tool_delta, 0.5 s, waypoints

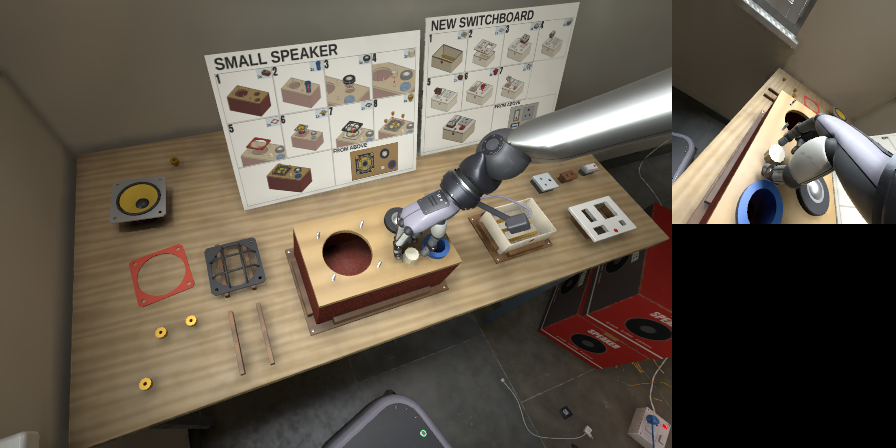R 173 494 252, 3 97 -25, -98 -1 -17, 20, tips 13 17 104, 13 62 105, 5 37 60, -9 34 54. Base. Camera 630, 8 85 52, 100 -9 0

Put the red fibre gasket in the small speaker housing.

R509500468500501500501t500499500i500500500m500500503r500500501 B500500500
